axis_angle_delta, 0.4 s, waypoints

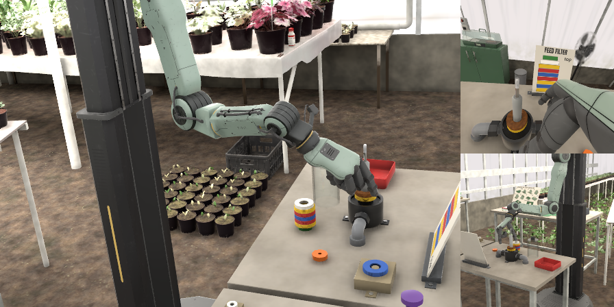R 635 -88 126, 14 42 -90, 94 -33 0, 67, tips 20 -3 149, 19 115 150, 8 52 89, -13 48 80. Base. Camera 973 -1481 815, -41 83 -37, 91 40 -9

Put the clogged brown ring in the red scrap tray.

position: 0.7 0.6 0.0; rotation: -0.99 0.03 0.12 1.4; gripper: 6.7; thumb: 0.0 0.0 0.0; index: 0.0 0.0 0.0; middle: 0.0 0.0 0.0; ring: 0.0 0.0 0.0
base: 0.0 0.0 0.0
